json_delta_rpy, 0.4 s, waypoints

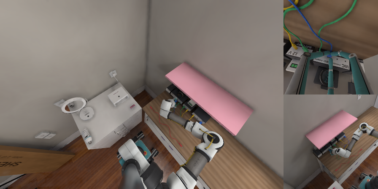R 665 125 801, 66 -4 -75, 23 96 15, 13, tips 0 -8 199, 3 5 198, -21 12 200. Base. Camera 129 46 1759, 30 36 -89, 76 -65 0

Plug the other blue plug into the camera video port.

{"arm": {"position": {"x": 4.1, "y": 0.7, "z": 0.1}, "rotation": {"roll": 0.0, "pitch": 0.0, "yaw": -0.1}, "grip": 0.00, "thumb": {"thumb_x": 0.0, "thumb_y": 4.5, "thumb_z": -1.5}, "index": {"index_x": -4.6, "index_y": -4.9, "index_z": -2.3}, "middle": {"middle_x": 0.0, "middle_y": 0.1, "middle_z": -0.1}}, "base": {"forward": 0.1, "left": 0.0, "turn_left": 0.0}}
